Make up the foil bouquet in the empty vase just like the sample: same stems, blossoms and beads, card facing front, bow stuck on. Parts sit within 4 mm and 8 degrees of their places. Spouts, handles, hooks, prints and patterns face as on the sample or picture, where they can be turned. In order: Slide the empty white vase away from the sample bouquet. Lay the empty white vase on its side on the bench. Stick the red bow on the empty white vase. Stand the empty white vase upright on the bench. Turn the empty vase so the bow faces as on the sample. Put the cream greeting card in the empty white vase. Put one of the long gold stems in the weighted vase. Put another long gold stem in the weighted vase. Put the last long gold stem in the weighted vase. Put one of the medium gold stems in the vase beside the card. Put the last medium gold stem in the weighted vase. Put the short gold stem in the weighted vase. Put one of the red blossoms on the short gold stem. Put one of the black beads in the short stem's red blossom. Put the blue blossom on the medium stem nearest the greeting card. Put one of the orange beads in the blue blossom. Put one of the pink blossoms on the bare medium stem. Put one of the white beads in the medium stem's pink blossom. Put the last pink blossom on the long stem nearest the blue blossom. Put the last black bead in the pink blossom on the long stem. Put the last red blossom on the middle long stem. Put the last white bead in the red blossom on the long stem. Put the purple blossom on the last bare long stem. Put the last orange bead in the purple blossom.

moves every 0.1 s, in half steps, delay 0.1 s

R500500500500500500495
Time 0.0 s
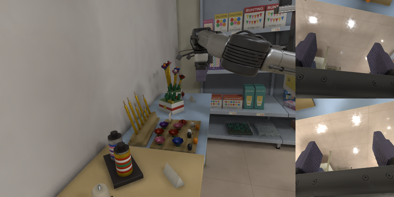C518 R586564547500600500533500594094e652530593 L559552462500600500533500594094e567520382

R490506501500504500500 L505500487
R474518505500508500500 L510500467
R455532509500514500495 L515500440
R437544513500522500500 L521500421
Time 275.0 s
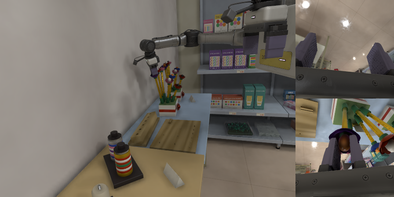C518 R507557547516596524480480596021e573510572 L576521377500600500498500600094e621500314

hold
hold
R509522505
R509524505
hold
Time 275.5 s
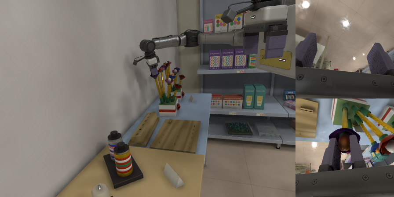C518 R507557547516596524480480596021e573510573 L576521377500600500498500600094e621500314

hold
hold
R504502500500500500500
hold
hold
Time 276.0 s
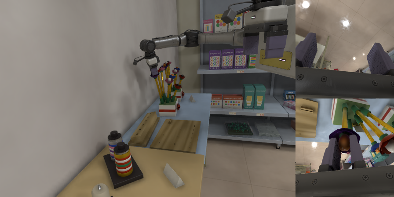C518 R508557546516596524480480596021e573510573 L576521377500600500498500600094e621500314

hold
R500500500
hold
hold
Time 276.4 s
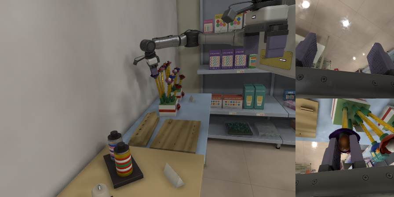C518 R507557546516596524480480596021e573510572 L576521377500600500498500600094e621500314

hold
hold
R500500500500500500511
hold
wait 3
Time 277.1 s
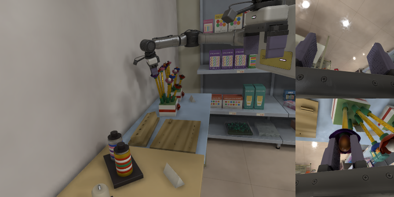C518 R507557546516596524480480596031e573510572 L576521377500600500498500600094e621500314

hold
R500496498
R500486496
R498466502496502500497
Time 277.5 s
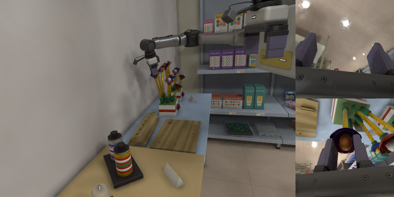C518 R507556546516596524480480596032e573509572 L576521377500600500498500600094e621500314

R500444514488508501500
R507448545482512504500
R516474585477512507497
R522494604477512507497
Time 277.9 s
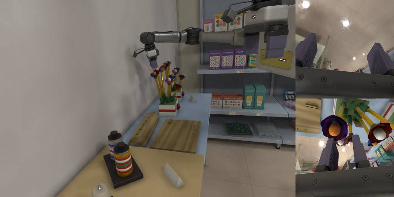C518 R509546556514598510487492599028e579507580 L576521377500600500498500600094e621500314

R522502600478514505500e552504552
R515510573482510504497
R508522537
R505524509498502500497
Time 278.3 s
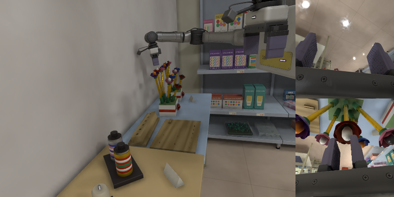C518 R512549572512599497494504600023e587509588 L576521377500600500498500600094e621500314

hold
R500502500500500500497
hold
R500500500500500500497
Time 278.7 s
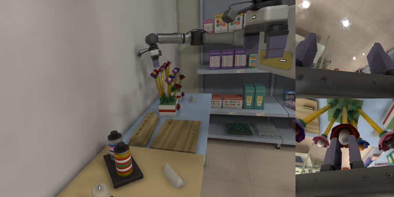C518 R512550572512599497495504600017e587510588 L576521377500600500498500600094e621500314

hold
R500500500500500500497
hold
R500500500500500500497
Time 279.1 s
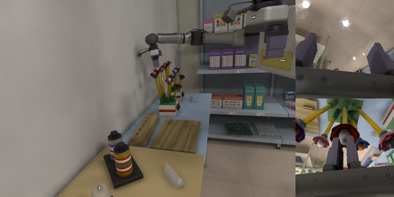C518 R512550572512599497495504600011e587510588 L576521377500600500498500600094e621500314

hold
R500500500500500500497
hold
hold
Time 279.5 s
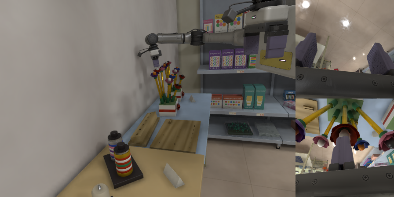C518 R512550572512599497495504600000e587510588 L576521377500600500498500600094e621500314

R500506500
R502510500
R502512500
R502512500
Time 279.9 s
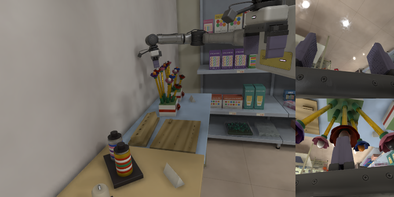C518 R512552572512599497495504600000e587510589 L576521377500600500498500600094e621500314

R502514498
R502518498
R504524500
R506526499
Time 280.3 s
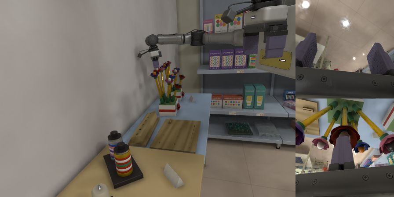C518 R512552572511599496495504600000e587511589 L576521377500600500498500600094e621500314

R508526497
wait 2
R508528499
R510530499
R510530497
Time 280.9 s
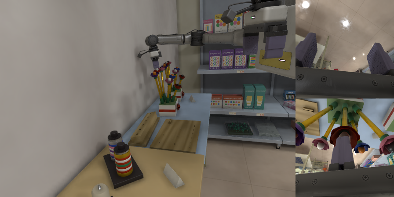C518 R512552572511599496495504600000e587511589 L576521377500600500498500600094e621500314

R510530497
hold
hold
R506508499
R506490499
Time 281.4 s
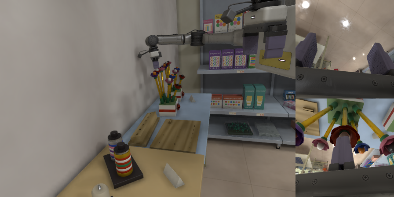C518 R512553573512599496495504600000e587511589 L576521377500600500498500600094e621500314

R513480494502500504500
R523480493504500514500
R549516490507500521500
R573556483509500527500
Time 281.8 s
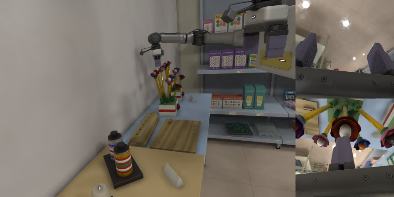C518 R518551571502600500494501600000e595511595 L576521377500600500498500600094e621500314

R584572480507500529500
R586572478507500529500
R588580476509500527500e587514538
R585570472507500527500
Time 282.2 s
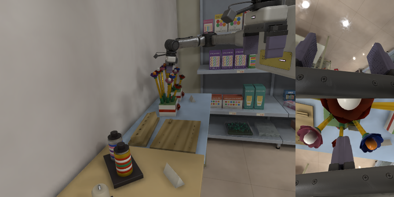C518 R534565567482598506495493600000e611515604 L576521377500600500498500600094e621500314

R570552476507500525500
R552546482506500519500
R525538491503500512500
R504532498
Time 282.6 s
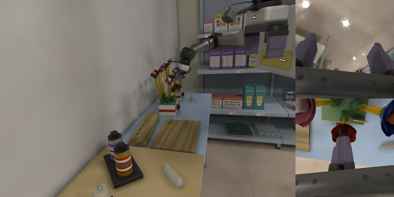C518 R548576563465593510497488599000e626518609 L576521377500600500498500600094e621500314

R496518500
hold
hold
hold
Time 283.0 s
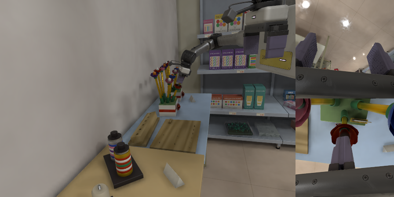C518 R548579563464593510497488599000e626519609 L576521377500600500498500600094e621500314

R498506500
R496512502
R494514503
R494514501
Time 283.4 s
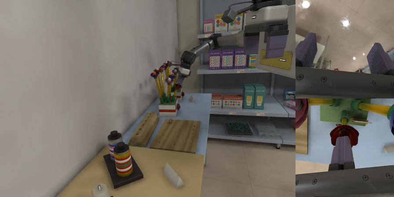C518 R547581563464593510497488599000e625519609 L576521377500600500498500600094e621500314

R494514501
R496516502
R496518502
hold
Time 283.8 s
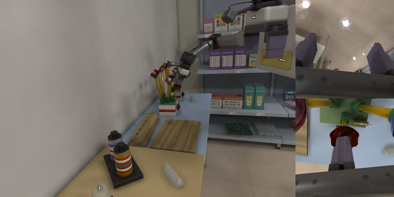C518 R547582563464593510497488599000e624519609 L576521377500600500498500600094e621500314

hold
hold
R506496499
R514476496
R525450491
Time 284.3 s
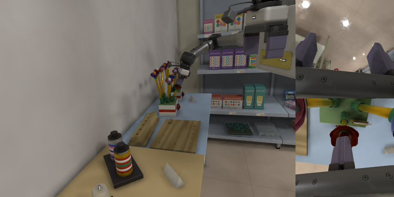C518 R548581563464593510497488599000e626519609 L576521377500600500498500600094e621500314

R535434488500500500540
R543430485
R544434483
R537450488
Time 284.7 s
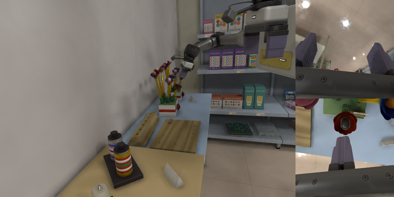C518 R554569561464593510497488599000e631517611 L576521377500600500498500600094e621500314

R525466491
R512482497
hold
R500502500
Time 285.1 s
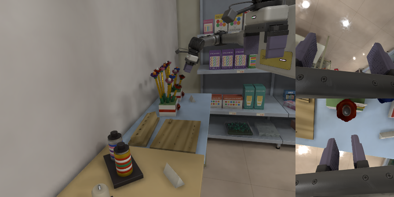C518 R560560559464593510497488599035e635515611 L576521377500600500498500600094e621500314

hold
hold
hold
hold
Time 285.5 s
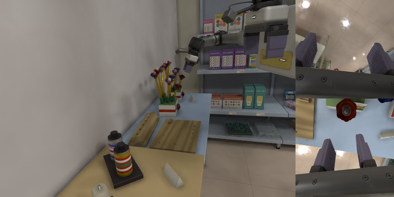C518 R560560559464593510497488599040e635515611 L576521377500600500498500600094e621500314

hold
hold
hold
hold
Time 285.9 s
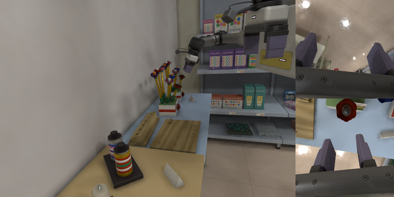C518 R560560559464593510497488599040e635515611 L576521377500600500498500600094e621500314

hold
hold
hold
hold
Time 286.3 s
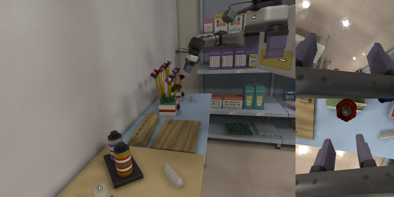C518 R560560559464593510497488599040e635515611 L576521377500600500498500600094e621500314

done
